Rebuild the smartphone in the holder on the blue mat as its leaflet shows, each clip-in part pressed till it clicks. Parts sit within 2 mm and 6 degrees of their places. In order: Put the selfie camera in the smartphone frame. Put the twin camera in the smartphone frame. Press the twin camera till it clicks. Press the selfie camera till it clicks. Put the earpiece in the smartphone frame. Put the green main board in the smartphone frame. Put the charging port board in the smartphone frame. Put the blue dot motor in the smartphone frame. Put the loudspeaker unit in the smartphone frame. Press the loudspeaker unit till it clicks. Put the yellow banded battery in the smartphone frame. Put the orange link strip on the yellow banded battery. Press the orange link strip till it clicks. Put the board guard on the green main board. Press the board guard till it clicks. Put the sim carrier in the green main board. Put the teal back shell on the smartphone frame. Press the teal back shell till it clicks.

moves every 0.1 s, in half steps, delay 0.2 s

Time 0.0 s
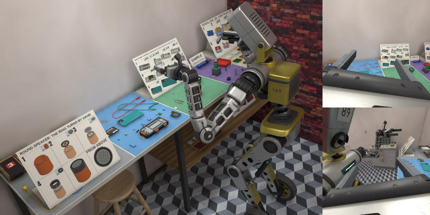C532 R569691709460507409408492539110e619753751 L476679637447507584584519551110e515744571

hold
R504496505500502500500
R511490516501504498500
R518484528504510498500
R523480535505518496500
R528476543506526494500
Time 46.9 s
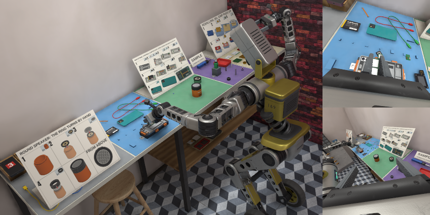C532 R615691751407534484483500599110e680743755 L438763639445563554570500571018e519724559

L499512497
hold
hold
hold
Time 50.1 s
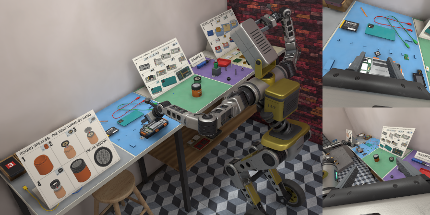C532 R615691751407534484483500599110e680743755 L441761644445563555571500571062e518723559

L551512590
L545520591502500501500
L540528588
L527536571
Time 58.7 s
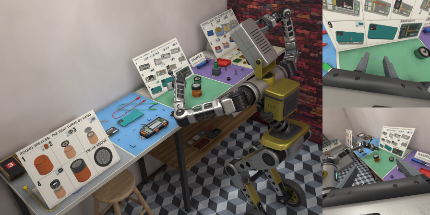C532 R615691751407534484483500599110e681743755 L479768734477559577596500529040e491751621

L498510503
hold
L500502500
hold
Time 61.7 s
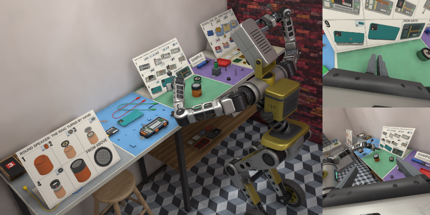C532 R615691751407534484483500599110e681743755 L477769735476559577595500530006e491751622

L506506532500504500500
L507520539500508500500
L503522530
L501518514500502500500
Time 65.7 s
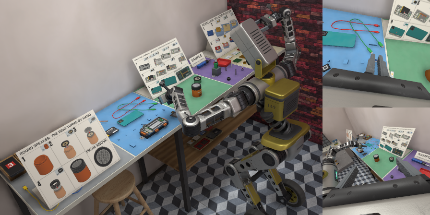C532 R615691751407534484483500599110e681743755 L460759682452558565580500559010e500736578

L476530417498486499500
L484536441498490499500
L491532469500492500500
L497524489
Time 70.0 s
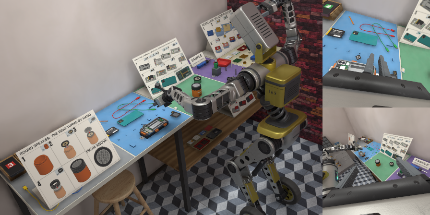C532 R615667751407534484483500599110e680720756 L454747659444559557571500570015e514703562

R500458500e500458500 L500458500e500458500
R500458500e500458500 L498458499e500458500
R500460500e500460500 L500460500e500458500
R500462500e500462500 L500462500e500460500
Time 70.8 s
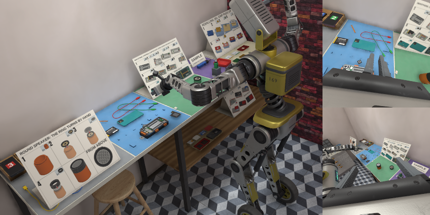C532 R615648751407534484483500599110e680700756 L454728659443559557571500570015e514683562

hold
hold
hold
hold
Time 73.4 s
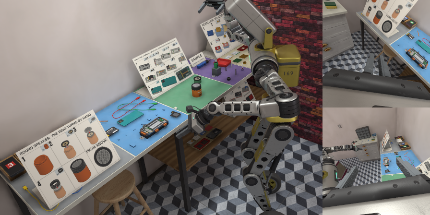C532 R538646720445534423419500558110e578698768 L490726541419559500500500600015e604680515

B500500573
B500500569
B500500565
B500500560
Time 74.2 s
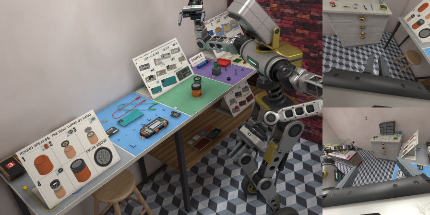C532 R515646685479534408403500523110e536698747 L538726501425559470462500593015e650680520

B500500527
B500500519
L499500502 B500500511
R501500503 B502500504
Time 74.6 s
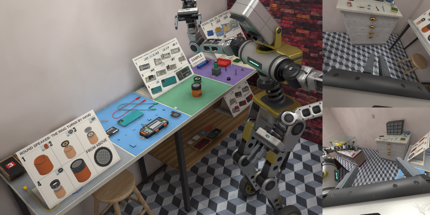C532 R511646673489534406401500511110e524698737 L555726493429559461452500588015e665680525

L497500501 B510500500
B523500499
B537500500
L497504498 B548500500
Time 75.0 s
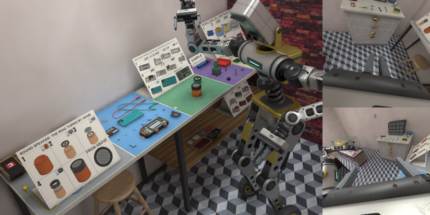C532 R509646672490533406401500510110e520698735 L554726491430559460451500587015e661680523

B555500500
B559500500
B558500500
B553500500
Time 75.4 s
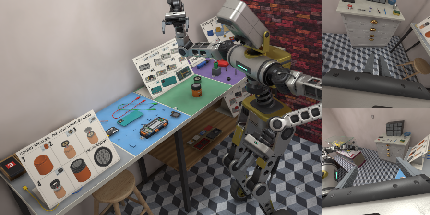C532 R488646662490534406401500510110e499698725 L534726482430559460451500587015e640680513

B545500500
B533500500
B520500500
hold
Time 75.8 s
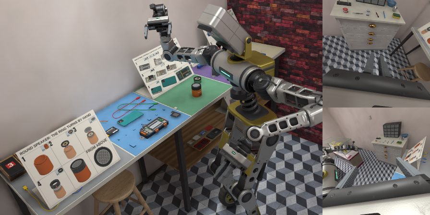C532 R467646653491534406401500510110e480698717 L513726473430559460451500587015e621680505

hold
B500500500
Re516496519
Re534486540
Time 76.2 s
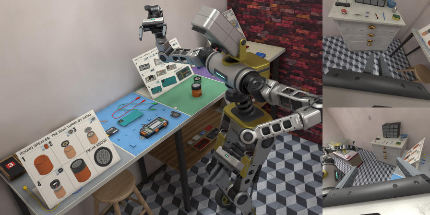C532 R465646652491533406401500510110e478698716 L511726472430559460451500587015e619680504

Re547478550
Re553476551
Re551470543
Re550468540
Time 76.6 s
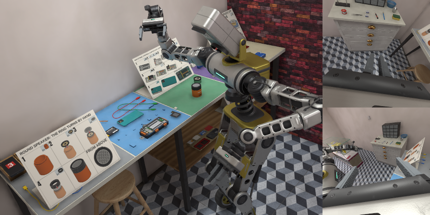C532 R465646652490534406401500510110e488694726 L511726472430559460451500587015e619680504

Re552466534
Re543470526
Re527480514
hold
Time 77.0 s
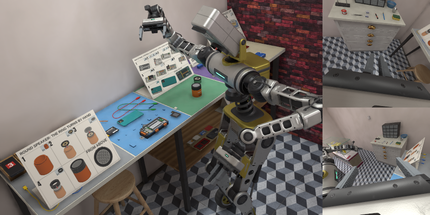C532 R465646652490534406401500510110e496689732 L510726472430559460451500587015e619680504

hold
R496516500500496500460e543472522
R490532501502492501460e560462525
R485550505503484499460
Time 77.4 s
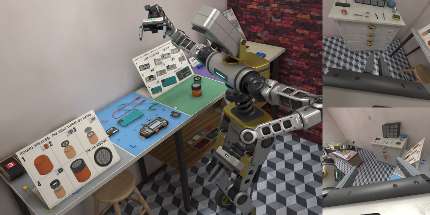C532 R465646652490534406401500510110e499686734 L510726472430559460451500587015e619680504

R476572504504474498472
R465588507504470500500
R463596510506470501500
R460600511508472502500
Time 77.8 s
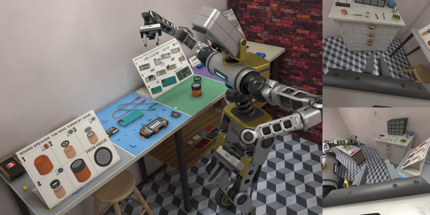C532 R460660653505536407400500495042e505683736 L510726472430559460451500587015e619680504

R458600512508476502500
R458600512509482501500
R458602512509486501500
R459602510508490502500
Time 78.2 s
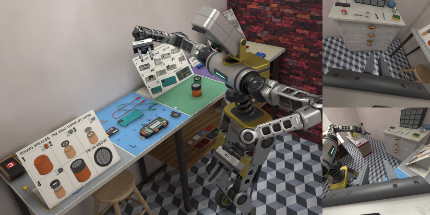C532 R451682655523540411403500475042e497690733 L510726472430559460451500587015e619680504

R462604509506496501500
R465606507506500501500
R468606506508506502500
R472608504508510502500
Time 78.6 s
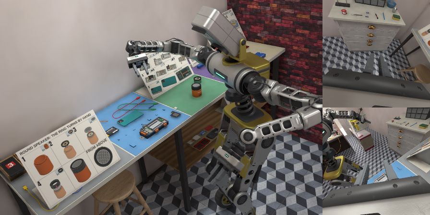C532 R443702657528544415405500469042e493695730 L510726472430559460451500587015e619680504

R477604500508514502500
R482586498506514501500
R489564498505514503500
R492556498503514502500
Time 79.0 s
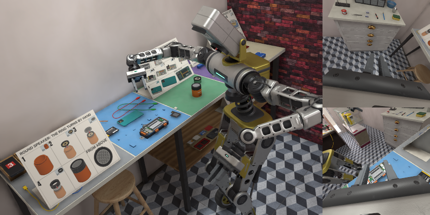C532 R437728658521550416403501477042e493700729 L510726472430559460451500587015e619680504

R494550499504512500500
R494530499503508499500
R498510499
hold
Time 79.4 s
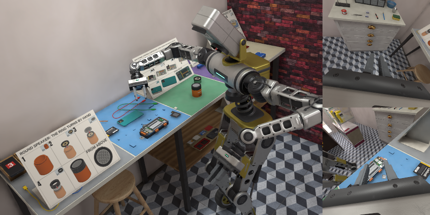C532 R435739657513552416401500485042e494700730 L510726472430559460451500587015e619680504

hold
R498512499500502500500
R498528496502504501500
R497550493502510501500
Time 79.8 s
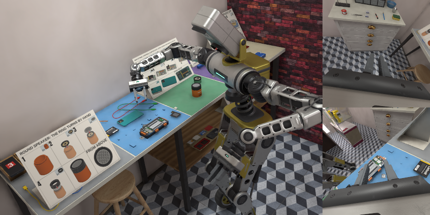C532 R435740657512552416401500486042e494700730 L510726472430559460451500587015e619680504

R495566492502516501500
R494580491503522499500e504510500
R493586489504524500500e501512498
R496576488504520500500
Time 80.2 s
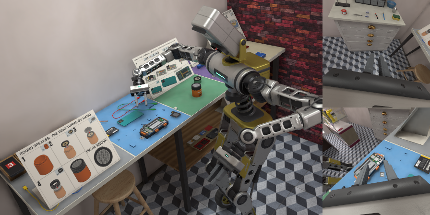C532 R434750656506553415400500493042e495702730 L510726472430559460451500587015e619680504

R497560489503516499500
R500540493503510499500
R499524497502506501500
R499510497
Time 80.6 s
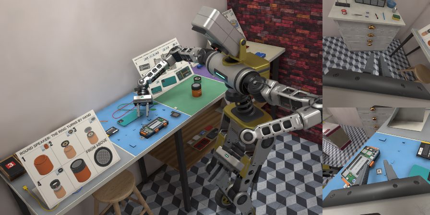C532 R433768653492555417400501510042e495707729 L510726472430559460451500587015e619680504

hold
hold
hold
R500512500500500500488
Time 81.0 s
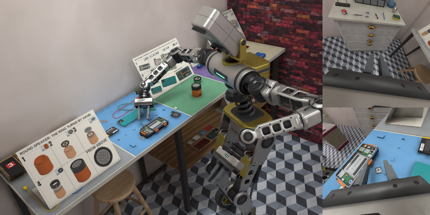C532 R433770653491556417401500511042e495707729 L510726472430559460451500587015e619680504

R499524497
R499530495
R500528493
R500524496
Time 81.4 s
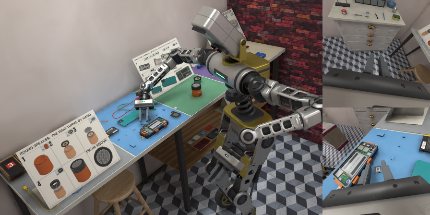C532 R433774652491556417401500511030e495710728 L510726472430559460451500587015e619680504

R499520497
R500514500
R500508500
hold
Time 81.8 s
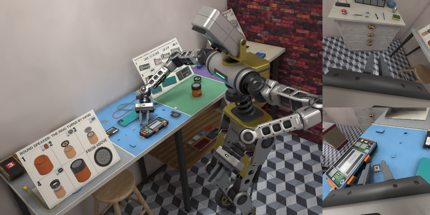C532 R433778652491556417401500511030e494713726 L510726472430559460451500587015e619680504

hold
R500500500500500500488
hold
hold
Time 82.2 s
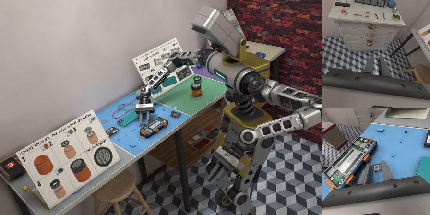C532 R433779652491556417401500511020e494714726 L510726472430559460451500587015e619680504

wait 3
R500474500
R501448498500502500500
R502448489502506501500
R504460479500510500500
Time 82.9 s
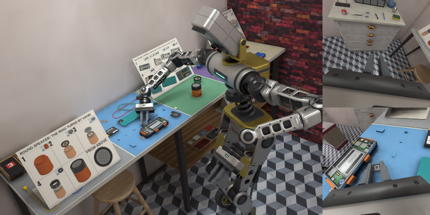C532 R433777652491556417401500511021e494712727 L510726472430559460451500587015e619680504

R511466462501518498500
R519470450501526498500
R520482456500524500500
R518494471500516500500
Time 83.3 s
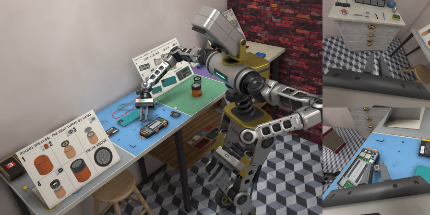C532 R434767647484557419402500520021e495705730 L510726472430559460451500587015e619680504

R516500477500512500500
R516502477500512500500
R515502479500512500500
R516502482501512498500
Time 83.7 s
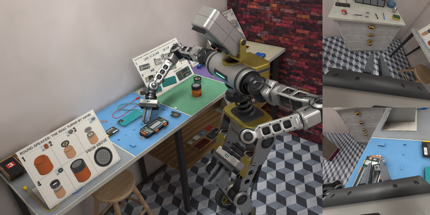C532 R438765639471557423406500535021e496702731 L510726472430559460451500587015e619680504

R516504489500512500500
R519504495500510500500
R523506497501508498500
R522508499500510500500
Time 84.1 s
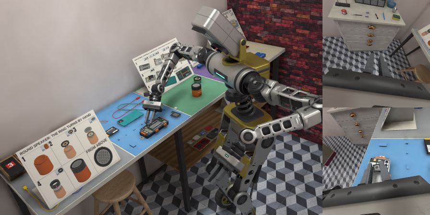C532 R441765635465557425409500542021e495701730 L510726472430559460451500587015e619680504

R520506498500510500500
R520506498500510500500
R519506500500510500500
R520504503498510499500
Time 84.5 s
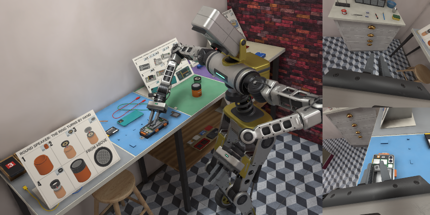C532 R447767635460557428413500549021e498704732 L510726472430559460451500587015e619680504

R518500509499510502500e527514509
R518498513499510502500e537518513
R517500518500510500500e543522514
R517500515500508500500e543526510
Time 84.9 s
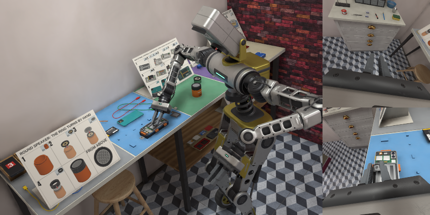C532 R451767635455557431416500554021e502706733 L510726472430559460451500587015e619680504

R517500518500508500500e546522509
R517500518500510500500e549522509
R517500518500510500500e551524508
R526500527499514502500e576530506
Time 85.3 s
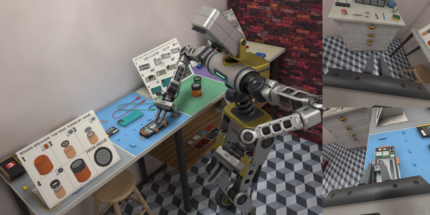C532 R454767639451557434420500560021e512710736 L510726472430559460451500587015e619680504

R535502538499518502500e606534504
R530506535499516502500e594530496
R515510521500508500500e555520494
R505510508e524512496
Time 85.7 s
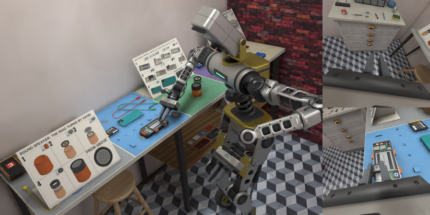C532 R461767646443556440428500569021e533718737 L511726472430559460451500587015e619680504

R502504501500502500500e505504499
hold
R500500500
hold
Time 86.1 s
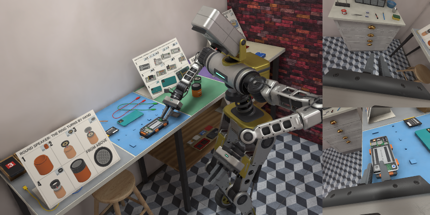C532 R462769648441556442430500571021e536719736 L510726472430559460451500587015e619680504

hold
R499506497e505508496
R499512497e507516493
R498510499e509514494
